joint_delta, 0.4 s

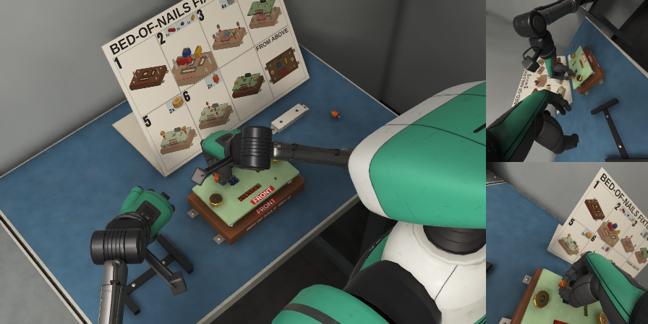R joints 38 14 -47 109 0 -103 60, 486 -36 74, 4 -1 -100, 97 -25 4, 2, tips 14 34 124, 16 58 126, 6 45 63, -10 42 57, -22 41 51. L joints 50 70 -50 123 82 -49 -42, 462 164 140, 44 1 -90, -17 98 -7, 46, tips 15 -17 124, 24 -78 126, 6 -78 126, -10 -40 66, -22 -39 60. Torso joints 313. Camera -102 498 1156, 42 -43 -80, -73 -68 -1

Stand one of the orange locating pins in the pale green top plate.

R500500500500500501500506t500495500i500506500m500500502r500499500l500500500 Lt500501500i500500500m500500500r500500500l500500500
